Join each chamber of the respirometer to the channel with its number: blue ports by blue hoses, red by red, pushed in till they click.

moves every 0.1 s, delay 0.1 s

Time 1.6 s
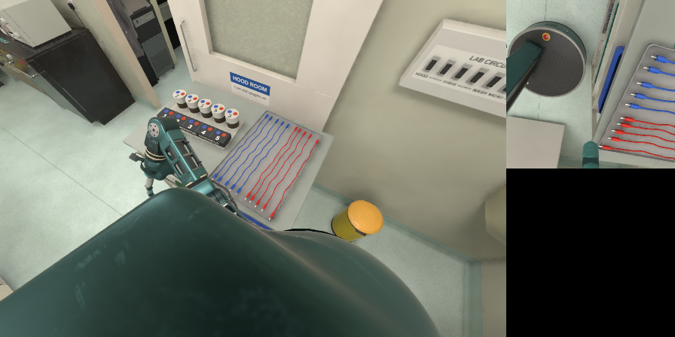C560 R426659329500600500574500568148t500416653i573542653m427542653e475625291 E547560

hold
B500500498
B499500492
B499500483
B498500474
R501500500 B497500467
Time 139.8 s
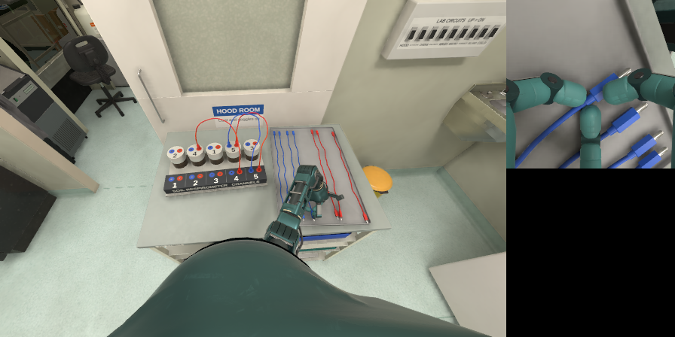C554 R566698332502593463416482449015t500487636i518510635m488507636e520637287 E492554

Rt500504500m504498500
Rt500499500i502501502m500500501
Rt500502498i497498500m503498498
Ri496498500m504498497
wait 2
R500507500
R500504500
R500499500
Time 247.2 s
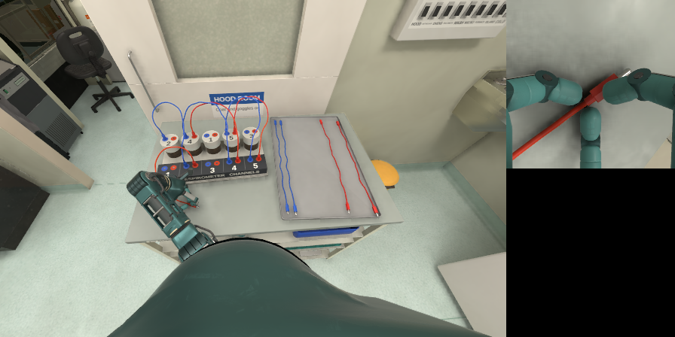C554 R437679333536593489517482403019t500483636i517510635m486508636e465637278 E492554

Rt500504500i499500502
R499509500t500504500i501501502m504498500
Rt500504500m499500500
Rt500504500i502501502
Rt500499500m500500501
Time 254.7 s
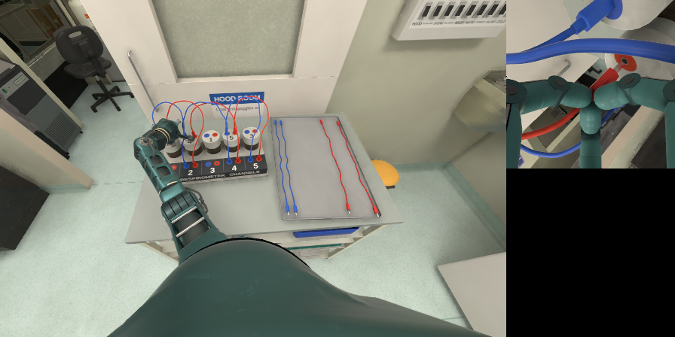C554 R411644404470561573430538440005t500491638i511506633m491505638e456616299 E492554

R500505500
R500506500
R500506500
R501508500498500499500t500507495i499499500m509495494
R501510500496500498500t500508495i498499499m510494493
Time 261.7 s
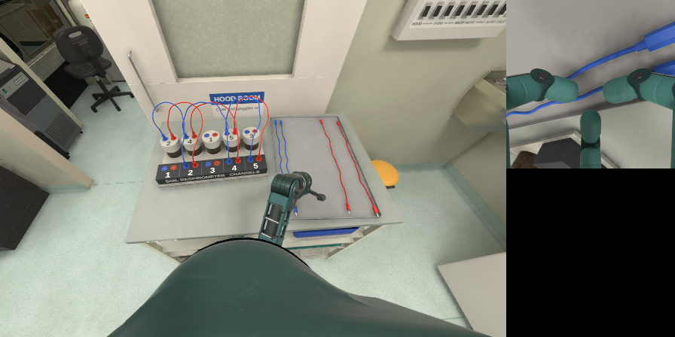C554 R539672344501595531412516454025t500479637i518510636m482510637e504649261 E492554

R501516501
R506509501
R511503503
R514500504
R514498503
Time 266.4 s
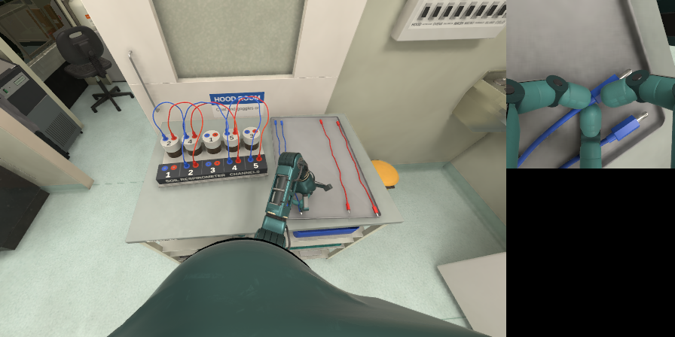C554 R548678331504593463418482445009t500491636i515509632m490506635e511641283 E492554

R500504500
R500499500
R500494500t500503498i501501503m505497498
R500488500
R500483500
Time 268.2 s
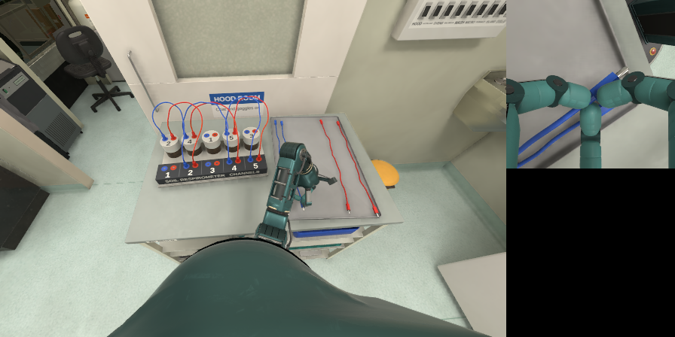C554 R547667330504593463418481446008t500491636i513508634m490506636e512639286 E492554

R498459509511503492500
R498450510514504491500
R498446510515505490500
R498446511515505490500t500504498i499499500m506496496
R498446511514505490500t500505497i498499499m507496495
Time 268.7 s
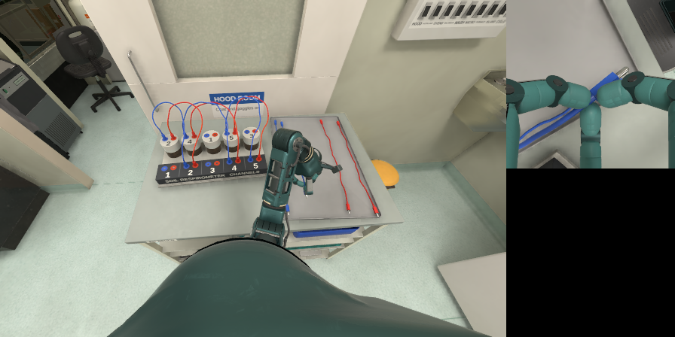C554 R547645335516597483414506450008t500491636i513508634m490506636e511636291 E492554

R497446511514504490500m506496496
R496447511515504491500t500504497i499500500
R495447512515505493500t500505497i499499500m507496496
R494448513514505494500m508496495
R492448514514505495500t500506496i498499499m508495494
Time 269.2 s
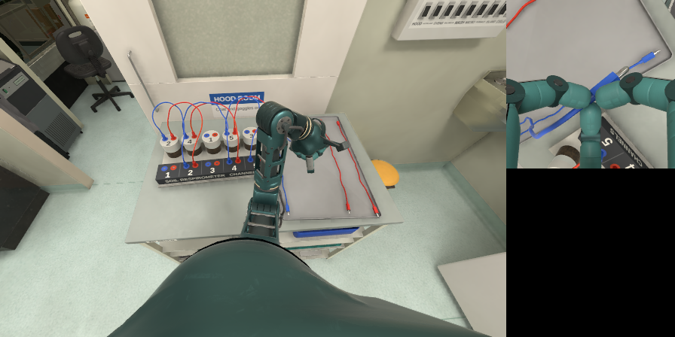C554 R546615342532594508413533463006t500491636i512507633m490506637e507627304 E492554

R490448514514505497500t500507496i497498499m509495494
R489449514514504499500t500507495i497498498m510494493
R487449514514504500500
R484449512514505500500t500509494i497498498m512493491
R477453506515505501500
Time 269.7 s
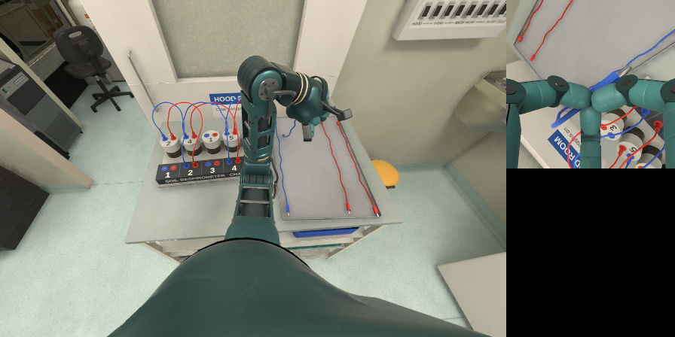C554 R539584351539587531412545483003t500491637i509505631m491505637e500605321 E492554

R470458499516504502500
R461467489515504503500
R455477480514504504500
R452486475513503505500
R452492473512502506500
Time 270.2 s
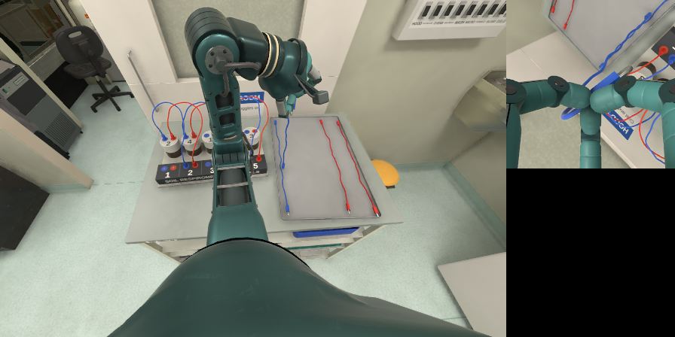C554 R520566347538577551409542503003t500491637i508505631m491505637e478594323 E492554

R452496473511502506500
R452498473510502506500
R451499474510501506500
R451501475510501507500
R450504475510500507500
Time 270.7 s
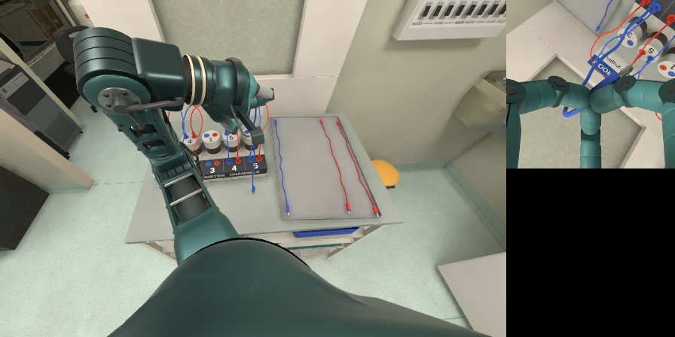C554 R493564333530569566405530513003t500491637i508505631m491505637e447594307 E492554

R451507476510500507500
R453515478511500507500i499500500m511494492
R455524482511500507500i498499500m512493491
R460534488511499507500i499500500m511494492
R466541494509498505500i498499499m512493491
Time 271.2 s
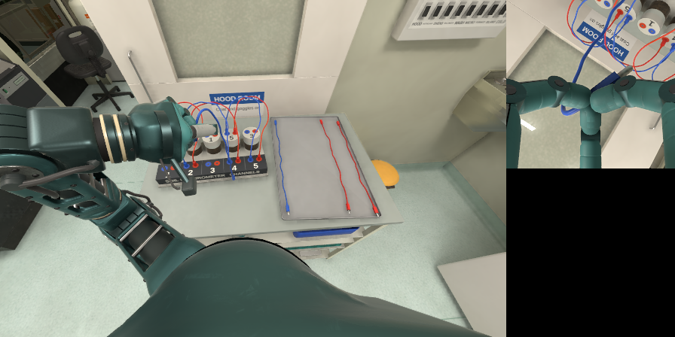C554 R470570323523558578403516517003t500491637i508505631m491505637e434604285 E492554

R471544505507496500500t500510493m513493490
R473544515504494495500
R475545520502493493500
R475544522501492492500
R474543523501492492500
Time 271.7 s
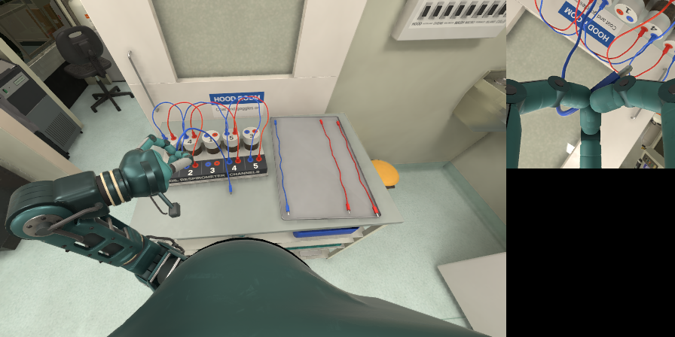C554 R453593327518548586402517511002t500492637i508505632m491505637e448629269 E492554

R474543524500493493500
R473541525500494494500
R471539527500494495500
R468535529500493495500
R466531530500493495500
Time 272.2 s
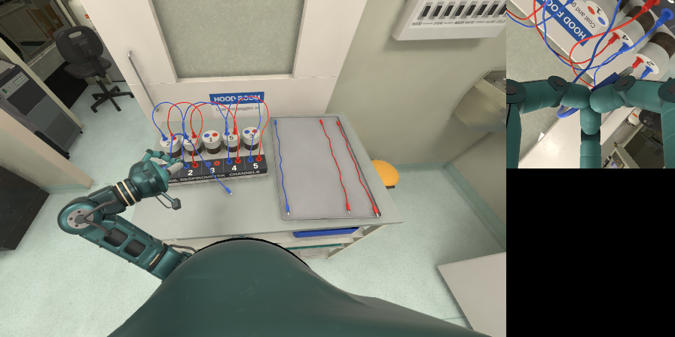C554 R439616340514545588405530500002t500491637i508504632m491505638e458637266 E492554

R464528531500492496500
R463526532500492496500
R464527533500492496500
R465529532500492496500
R468533530500491496500
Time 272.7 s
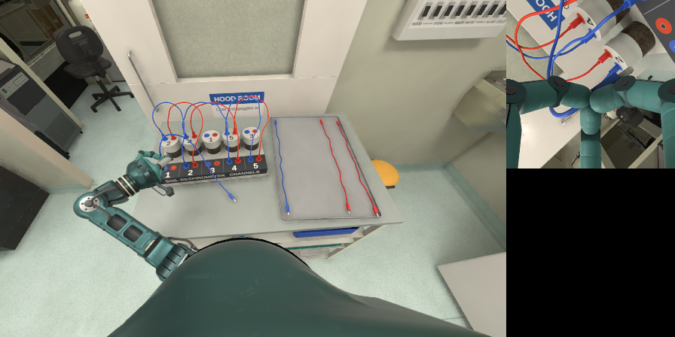C554 R420632356507544590408539488002t500491637i508504632m491505638e454633271 E492554

R472534528499491497500
R479530522499493498500
R485522516499494498500
R491511509
hold
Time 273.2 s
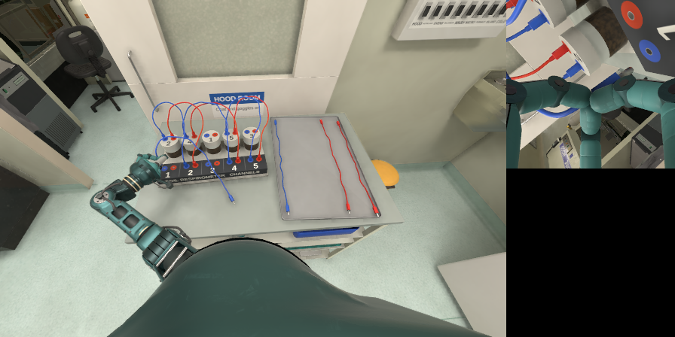C554 R407649369498544590413544477002t500491637i508504632m491505638e448626277 E492554

R500499501t500509494i499499499m512493491
Rt500507496i502501502m509495494
Rt500506496i503502502m508496495
Rt500506496i502501502
R500499501
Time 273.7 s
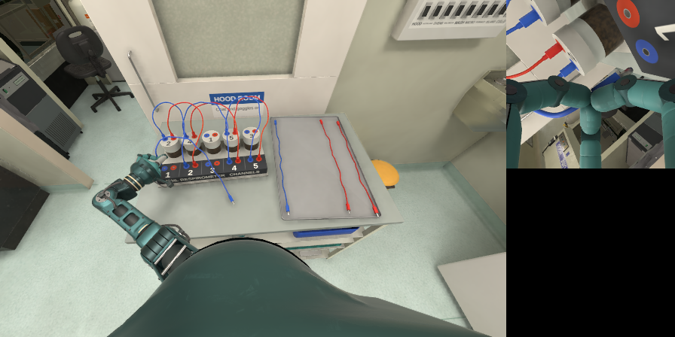C554 R406650370497545589414544475004t500491638i509505633m490506638e447625278 E492554

Rt500507496
R499499500t500507495i499499499m510495493
Rt500508494i498499498m511494492
Rt500506495i501500500m508495494
Rt500506496
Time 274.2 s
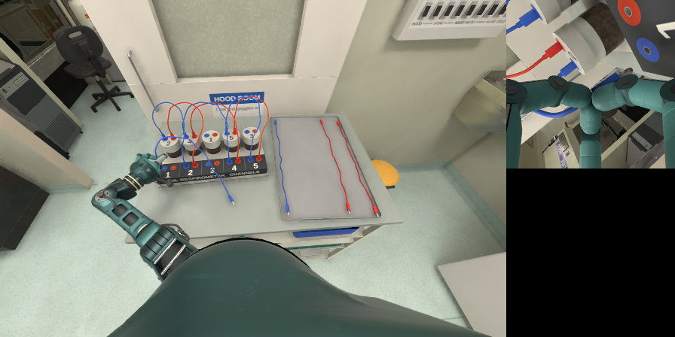C554 R406650370497545589414544475004t500491638i509505633m490506638e447625278 E492554

R501499500501498500500
R502498500503494500500
R503496500505490501500
R504494499506486501500
R503494498506486501500
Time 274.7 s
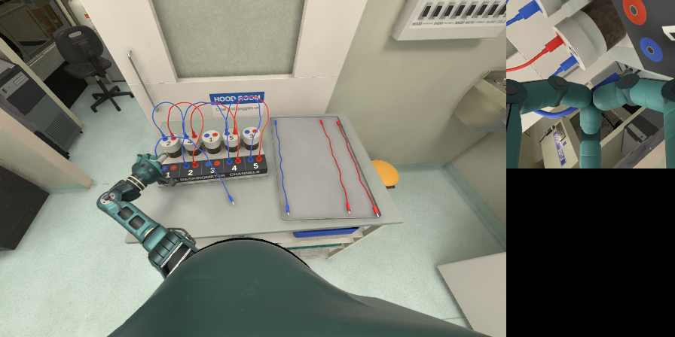C554 R406649370487540591416545468004t500491638i510506633m490506638e456633274 E492554

R502496498505489500500t500507495i499500500
R501497500504493500500t500506496
R501499500502496500500
hold
R500500500
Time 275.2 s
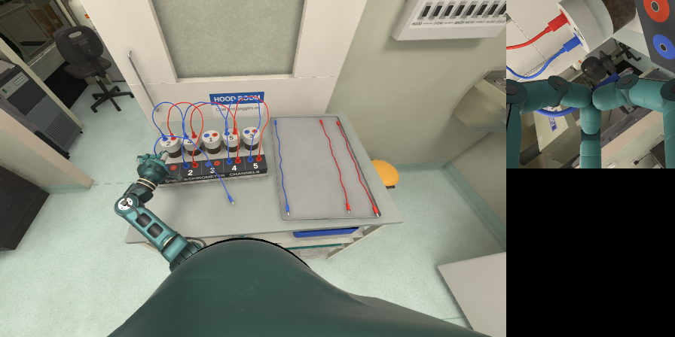C554 R407647369473534590422547459004t500491638i510506633m490506638e462637271 E492554

hold
hold
R500504500
R500509500
R500511500
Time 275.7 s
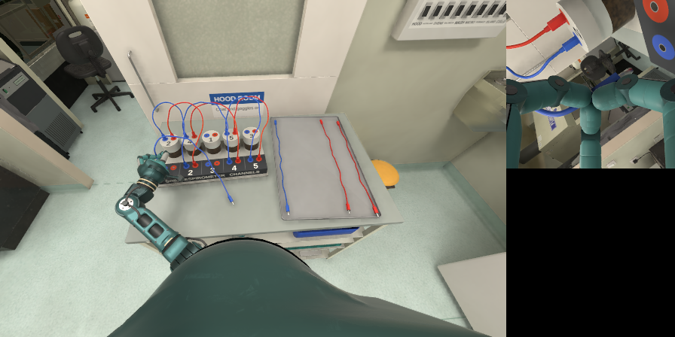C554 R407648369473534590422547459004t500491638i510505633m490506638e462637272 E492554

R499511499
R499510499501501500500
R500510500
R500508500500500499500
R500506500
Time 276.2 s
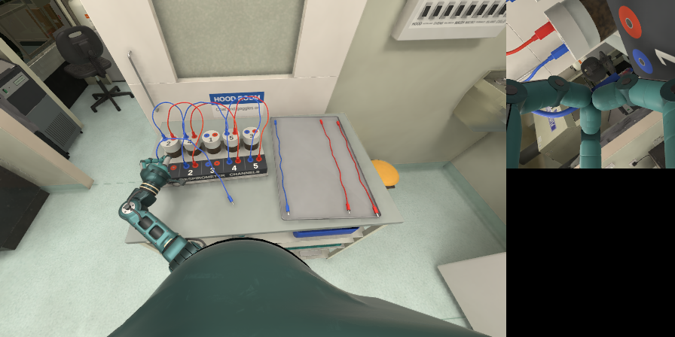C554 R406654369474533591422547460004t500491638i510505633m490506638e461637272 E492554

R500505500
R500505500t500507495
R500507500t500508495i499500500m510494493
R500509501t500508494i499500499m511494492
R500511501498500500500t500509494i499499499m512493491
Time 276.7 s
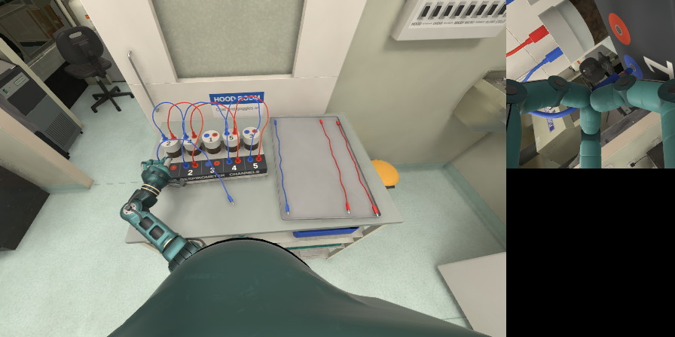C554 R406655369474534590422548460002t500491638i508504633m490506638e460637272 E492554

R500512501496500499500t500511493i498499498m513492490
R500513501491500497500t500511492i497499497m514492489
R501514501486500495500
R501515500482500494500
R501517499481500494500
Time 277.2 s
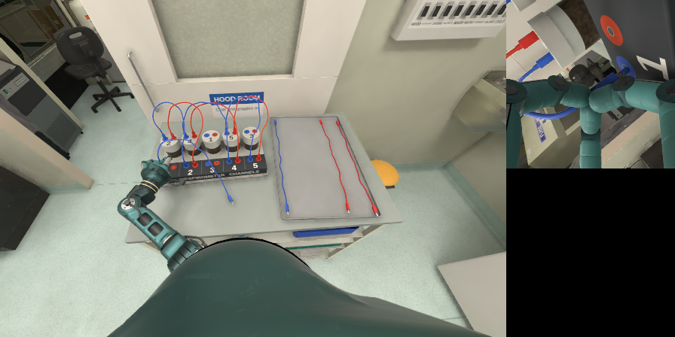C554 R406656370475548584423544453002t500491638i507504632m490506638e459635275 E492554

R501518500482500494500
R501520500484500494500
R501521499487499495500
R502523499490500496500
R502524499
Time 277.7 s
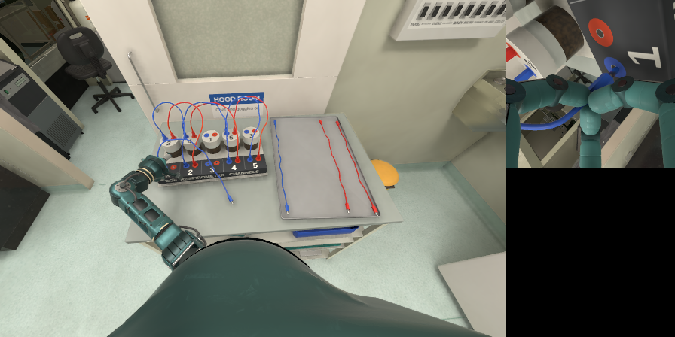C554 R405657370478566572426537443004t500490638i507504632m489506638e456632279 E492554

R502524500
R502524499
R503523499t500513492i499500500m515491491
R503519500i499499499m516491490
R503516500
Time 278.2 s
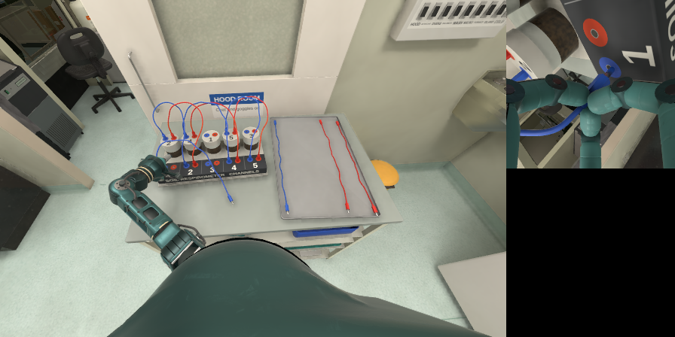C554 R405658369479568570426536443005t500489639i506503631m488507638e456632280 E492554

R503515501
hold
R503515500497500498500
R503515500
hold
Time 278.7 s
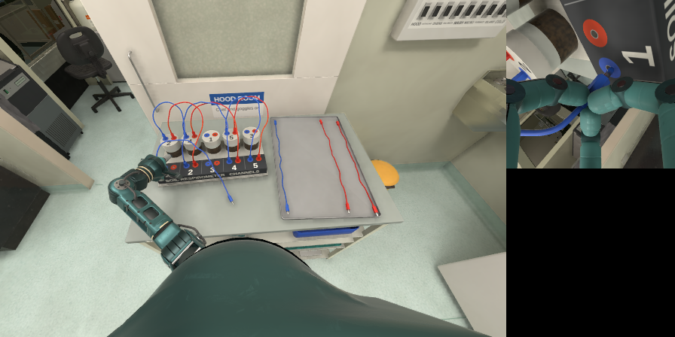C554 R406657369479569569426536442005t500489639i506504632m488507638e456632279 E492554

R502513501t500511493i501500501m514492492
R502504501498500498500t500509494i503502502m511493494
R501492500499500499500
R499483500500500501500
R498477500m510494493
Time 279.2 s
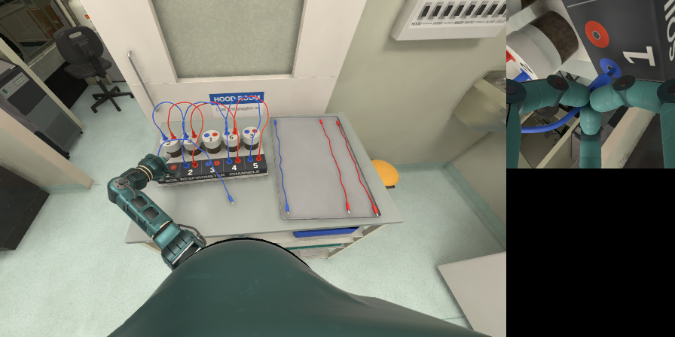C554 R406656368480570568427536442004t500491639i508505633m490506639e457632278 E492554

R500484499501501501500t500509495
Rt500508495m509495494
hold
hold
hold
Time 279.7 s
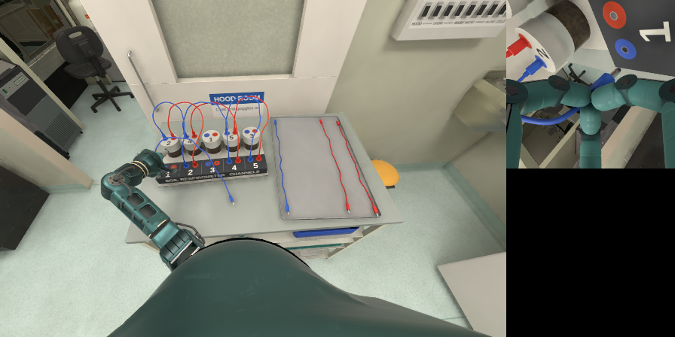C554 R406650368479569569426535443004t500491639i509505633m490506639e456631279 E492554

hold
hold
R500500499
hold
R500501500
